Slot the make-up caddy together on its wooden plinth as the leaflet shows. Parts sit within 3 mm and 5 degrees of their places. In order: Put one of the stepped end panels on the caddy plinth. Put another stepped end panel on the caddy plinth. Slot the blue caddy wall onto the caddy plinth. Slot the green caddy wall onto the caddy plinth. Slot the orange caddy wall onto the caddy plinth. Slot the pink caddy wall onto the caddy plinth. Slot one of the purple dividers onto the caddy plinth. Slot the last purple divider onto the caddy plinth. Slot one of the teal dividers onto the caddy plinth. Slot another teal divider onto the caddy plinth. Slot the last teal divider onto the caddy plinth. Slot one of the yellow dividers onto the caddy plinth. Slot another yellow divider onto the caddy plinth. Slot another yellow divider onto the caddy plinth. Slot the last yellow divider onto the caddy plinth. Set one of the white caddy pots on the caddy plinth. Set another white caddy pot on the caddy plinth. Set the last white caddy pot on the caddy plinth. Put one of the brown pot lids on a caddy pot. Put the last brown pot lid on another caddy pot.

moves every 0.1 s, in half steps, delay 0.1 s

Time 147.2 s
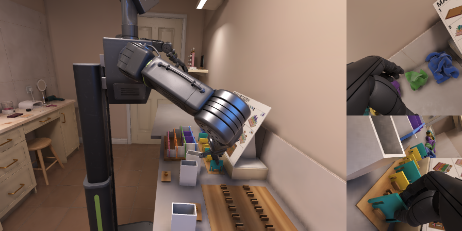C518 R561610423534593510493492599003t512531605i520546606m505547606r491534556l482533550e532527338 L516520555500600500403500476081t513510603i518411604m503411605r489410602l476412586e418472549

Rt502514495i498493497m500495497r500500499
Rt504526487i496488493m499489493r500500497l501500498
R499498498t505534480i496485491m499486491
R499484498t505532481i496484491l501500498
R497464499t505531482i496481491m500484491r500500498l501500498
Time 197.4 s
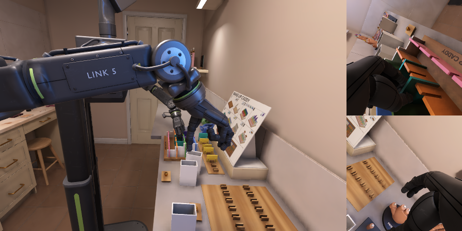C518 R525544334500600500597500523065t513501605i520578606m505578605r492534556l482533550e432513311 L518605477532594491501509600000t511466604i518455605m504455604r492464547l482465543e455536550

L498516501
L499516503
hold
hold
hold
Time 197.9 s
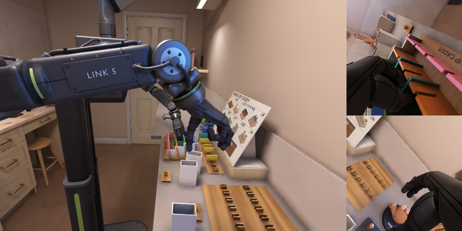C518 R525544334500600500597500523065t513501605i520578606m505578605r492534556l482533550e432513311 L518607478532594491501509600000t511466604i518455605m504455604r492464547l482465543e455537549

L498500501t501480491i499512495m500511495
Lt500494498i500504499m500503499
Lt500501500i499499500m499500500
Li499499500m499499500
Lt500501499i500498499m499498499
L499496503t500502499i499498499m500498499
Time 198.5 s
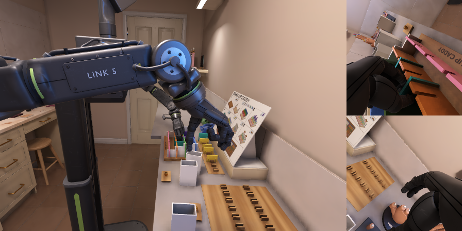C518 R525544334500600500597500523065t513501605i520578606m505578605r492534556l482533550e432513311 L518607478532594491501509600003t511469604i519453605m505453605r492464547l482465543e455537549

L499484503t500504500i500496500m500496500
L498468501i499497500m500497500
L498448501i500498500r500500501l500500501
L504436505t501502500i501499500m500499500r500503503l501502502
L526434519t501501501m501499501r500502505l500501504
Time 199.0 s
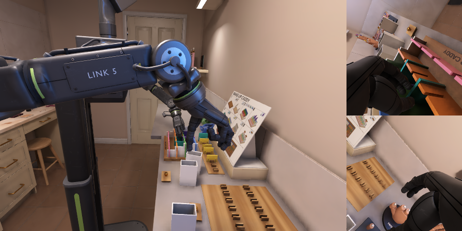C518 R525544335500600500597500523065t513501605i520578606m505578605r492534556l482533550e432513311 L518601478532594491501509600011t511472604i518449605m504449604r492464548l482466544e455535550

L552444535r500501503l500501503
L580460553499498498500r500500502e530482497
L595478562t501500500r500500502l500500501
L604496566501498497500l500500501
L604510566r500500502l500500501
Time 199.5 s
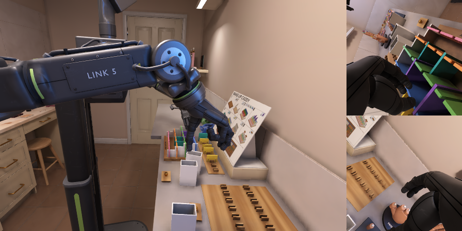C518 R525544335500600500597500523065t513501605i520578606m505578605r492534556l482533550e432513311 L534592488533594491500509600012t512473605i519449605m505448605r492466553l482467547e461531550

L601522565501498497500r500500502l501500503
L596532563501496497500
L583542554
L567550544503498496500
L543548531
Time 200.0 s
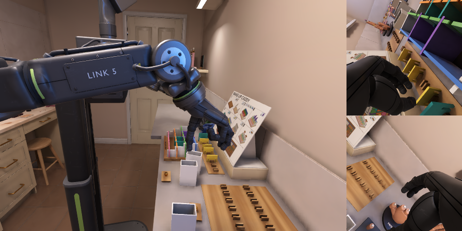C518 R525544335500600500597500523065t513501605i520578606m505578605r492534556l482533550e431513311 L554599501534594491499509600012t513473604i519449605m505448605r492466555l482467550e473537539

L522540518
L506526508
hold
hold
L498500501
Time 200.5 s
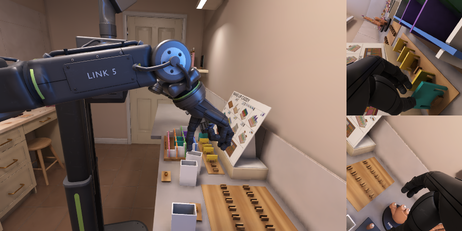C518 R525544334500600500597500523065t513501605i520578606m505578605r492534556l482533550e431514311 L557605503535593492499508600012t513473604i519449605m505448605r492466555l482467550e476539535

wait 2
L500510500
L502522499501500502500e514502482
L500528500
L500526500t500497500i501501501m500503500
L498520501t500495500i501503501m500505500
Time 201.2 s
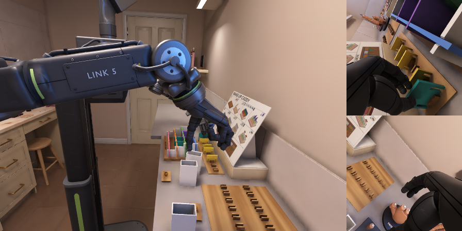C518 R525544334500600500597500523065t513501605i520578606m505578605r492534556l482533550e431513311 L558608503534594493499508600012t513473604i519449605m505448605r492466555l482467550e477540533

Lt500495500i500504500m500506500
L496504502t500495500i500507500m500506500
Lt500495500i500506500m500506500
Lt500499499m500502499
Lt502486495i498506497m499506496r500500499l500500499
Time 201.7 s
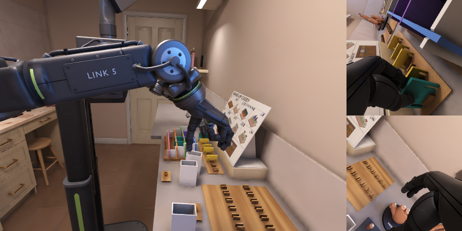C518 R525544334500600500597500523065t513501605i520578606m505578605r492534556l482533550e431513311 L558610503534594493499508600002t512469605i521454606m506455607r492466555l482467550e478541531

Lt503474487i497511494m499511492r500500498l500500498
L498498501t505466481i496514492m498515490r500500497
L498484501t505468482l500500498
L498466501i495514493m496516491r500500498l501500498
L496444502r500500498
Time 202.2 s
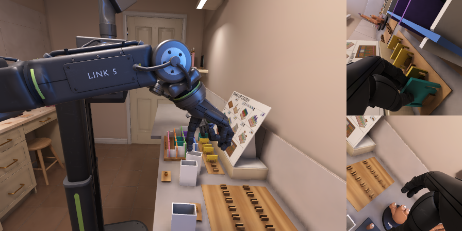C518 R525544334500600500597500523065t513501605i520578606m505578605r492534556l482533550e431513311 L558610503534594493499508600000t513467604i522456605m507455605r492466552l482467548e478541531

L494424501m497517490r500500498l500500498
L484404499
L471390494t506468482r500500498l500500498e467446562
L446390488e451444569
L424400483e435446570
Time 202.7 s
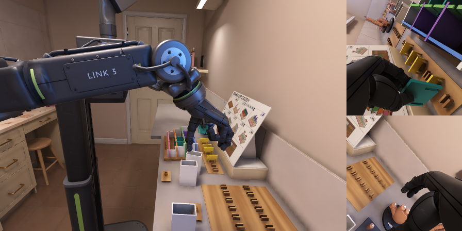C518 R525544334500600500597500523065t513501605i520578606m505578605r492534556l482533550e431513311 L556594502534594493499507600000t512467604i523457604m506455606r492466550l482467545e474534541

L399422477498498501500r499499499l500499499e423454567
L384444473
L374470471
L373490469497500499500
L381508472t507468481i493514493r500499499l500499499
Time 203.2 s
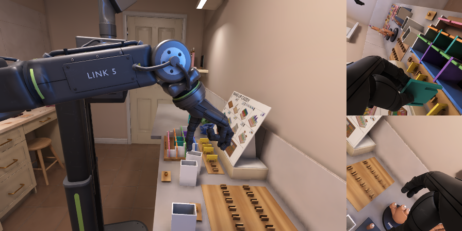C518 R525544335500600500597500523065t513501605i520578606m505578605r492534556l482533550e431513311 L536578498535594494497507600000t512467604i523457605m506455606r491466548l482466544e458524554

L395520474498500501500
L423526481
L450526488
L475518494498500501500t505469483i498518491r500499499
L488510497
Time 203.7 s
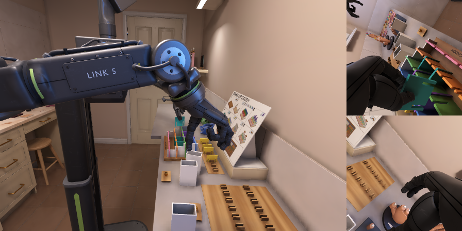C518 R525544335500600500597500523065t513501605i520578606m505578605r492534556l482533550e432513311 L517581493535593494497508600000t515466604i518453606m506457605r492465547l482465543e445522559

Lt503470483m498514492
hold
hold
L498500501500506500500
L498502501501512502500
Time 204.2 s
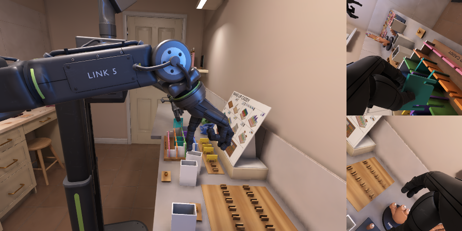C518 R525544335500600500597500523065t513501605i520578606m505578605r492534556l482533550e432513311 L515583492535594493497508600000t515466604i519453606m506457605r492464547l482465543e444522559

L501504502503518501500t502470483m498514491
L501506502503520501500
L501506502503522501500e522500494
L501506502504524503500
L501506502504524503500
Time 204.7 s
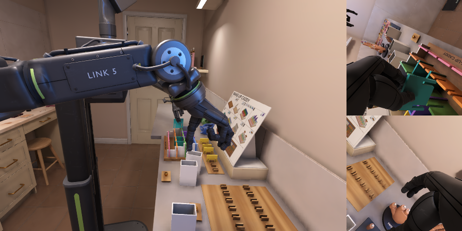C518 R525544335500600500597500523065t513501605i520578606m505578605r492534556l482533550e432513311 L516584492532594490511507599000t515466604i519453606m505457605r492464547l482465543e448523558

L501506502504524503500t501470483
L500506500503520501500
L500504500503516501500
hold
L498500501500506500500
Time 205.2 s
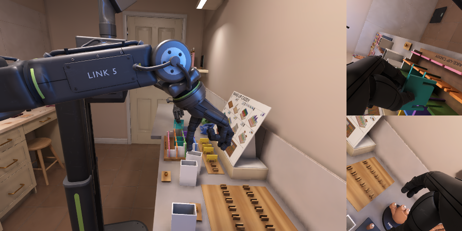C518 R525544335500600500597500523065t513501605i520578606m505578605r492534556l482533550e432513311 L516585492529595487525505597000t514466604i519453606m505457605r492464547l482465543e451524557

hold
hold
hold
Lt500470483
L498500501500498500500
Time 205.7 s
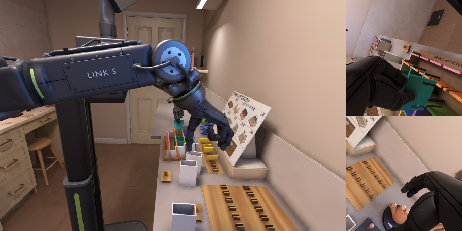C518 R525544335500600500597500523065t513501605i520578606m505578605r492534556l482533550e432513311 L516586492529595487527505596000t514466604i519453606m505457605r492464547l482465543e452525556

L496500500500496500500
L496502500499496498500
L496502500497496499500
L496504502497496499500
L498504501497496499500
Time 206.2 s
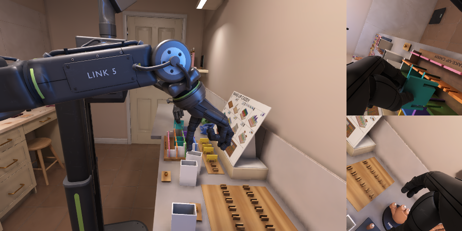C518 R525544335500600500597500523065t513501605i520578606m505578605r492534556l482533550e432513311 L516586492530595487525506597000t513466604i519454606m505455606r492464547l482465543e451525556

L498506501499496498500
L498510501
L496512500
L496514500
L496514500
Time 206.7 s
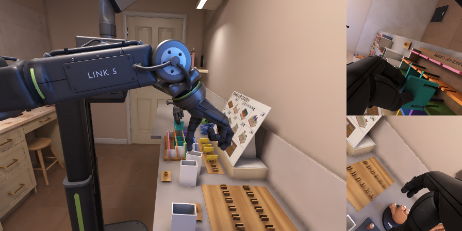C518 R525544335500600500597500523065t513501605i520578606m505578605r492534556l482533550e432513311 L516588492531594487523506597000t512466604i519454606m505455606r492464547l482465543e450526556

L498514501
L498514501t502471484i497517492m498517490
L500516500
L500516500
L500518500
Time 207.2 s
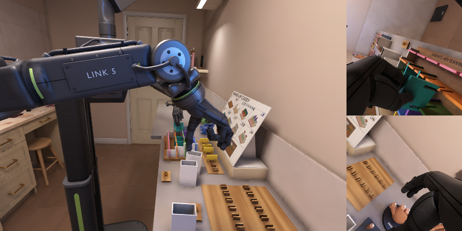C518 R525544335500600500597500523065t513501605i520578606m505578605r492534556l482533550e432513311 L516591492531594487523506597000t512466604i520454606m506455606r492464547l482465543e450527556

L498518501
L498518501
L498500501500500500500
hold
hold
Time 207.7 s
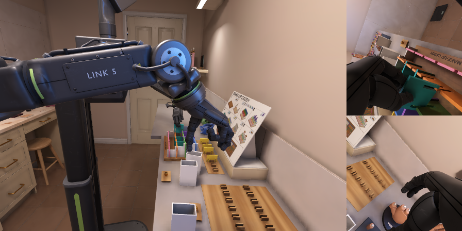C518 R525544334500600500597500523065t513501605i520578606m505578605r492534556l482533550e432513311 L516592492531594487523506597000t512466604i520454606m506455606r492464547l482465543e451528555

L496496502
hold
hold
L496496500498496501500
L496494502496490502500
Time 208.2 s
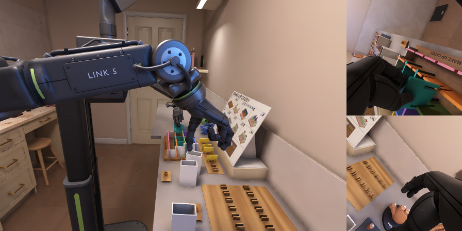C518 R525544335500600500597500523065t513501605i520578606m505578605r492534556l482533550e431513311 L516592492531594487523506597000t512466604i520455605m506455606r492464547l482465543e450528556

L496494502492484502500
L498492501490480502500t503470484i496515493m498518489
L496492500489478501500
L496492500489478501500i495513494m498518488
L496494500491480500500t505469483i494509496
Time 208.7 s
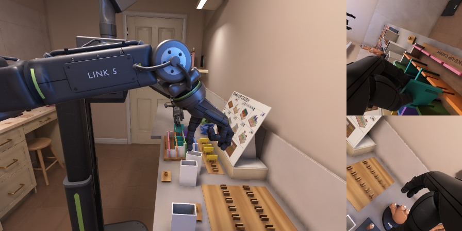C518 R525544335500600500597500523065t513501605i520578606m505578605r492534556l482533550e431513311 L516592492531594485510512599000t510467604i523458605m505455606r492464547l482465543e448528556

L498494501494484501500i495510495
L498494501496490500500i497513493
hold
hold
hold
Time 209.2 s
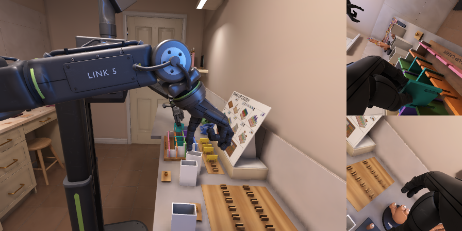C518 R525544335500600500597500523065t513501605i520578606m505578605r492534556l482533550e432513311 L516591492532593484501516599000t510467604i520457605m505455606r492464547l482465543e445527557

Lt507469483i497512494m498519487
L496498502499498498500
L496498502499496498500
L496498500499494498500t507469482i494509495
hold
L496498500497496499500
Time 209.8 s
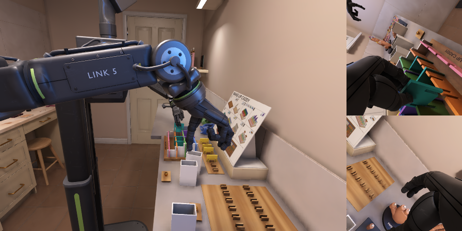C518 R525544335500600500597500523065t513501605i520578606m505578605r492534556l482533550e431513311 L516591492534593485499517599000t511467604i521456605m506454606r492464547l482465543e445527557

L496498500497496499500t507470483i496514493
L496498502497494499500
hold
L496498502500494500500t505471484i498517492
hold
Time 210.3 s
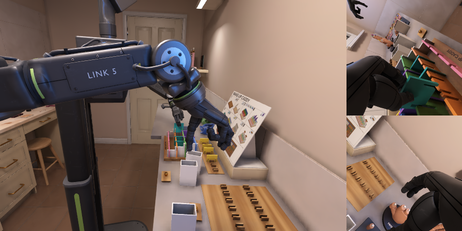C518 R525544335500600500597500523065t513501605i520578606m505578605r492534556l482533550e432513311 L516591492534593484496518598000t513466604i518454605m506455605r492464547l482465543e444527557

L496498500499496498500
L496498500497496499500
L496498500497494499500
hold
L496498502499494498500
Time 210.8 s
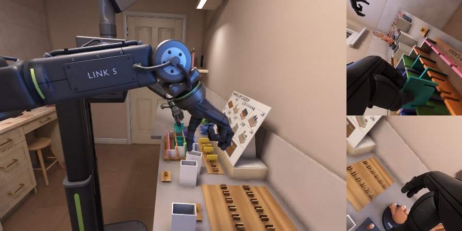C518 R525544335500600500597500523065t513501605i520578606m505578605r492534556l482533550e432513311 L516591492535592485492519598000t513466604i517454605m506456605r492464547l482465543e443527558

hold
L496498500499496498500
L497498499497496499500
L497498499497494499500
hold
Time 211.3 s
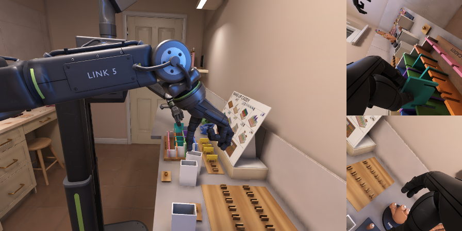C518 R525544335500600500597500523065t513501605i520578606m505578605r492534556l482533550e432513311 L516591492536592485490520597000t513466604i517454605m506456605r492464547l482465543e442527558

L496498500499494498500
Lt504470484i499516493m498518488
L496498500497494499500
L496500500
L498506501
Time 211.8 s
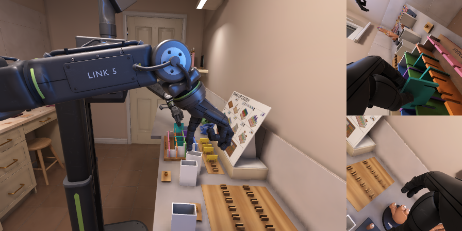C518 R525544335500600500597500523065t513501605i520578606m505578605r492534556l482533550e432513311 L516591492538592486486521597000t512467604i517455605m505456605r492464547l482465543e441527558

L498510501499496498500
L498514501
L497514499
L497518499
L500498500
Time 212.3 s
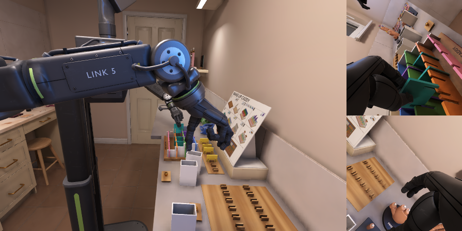C518 R525544335500600500597500523065t513501605i520578606m505578605r492534556l482533550e432513311 L516593492539591486484522596000t511467604i517456605m505455605r492464547l482465543e441527558

L500494500
hold
hold
hold
Lt505469483
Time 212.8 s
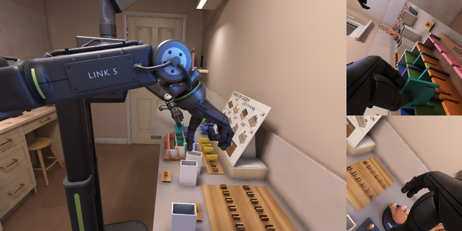C518 R525544335500600500597500523065t513501605i520578606m505578605r492534556l482533550e432513311 L516593492538591486484522596000t511467604i517455605m505456605r492464547l482465543e441527558

L498498501500502500500
L498496501503504501500
L498494501506508499500
L496492500510512498500
L496492500512516497500
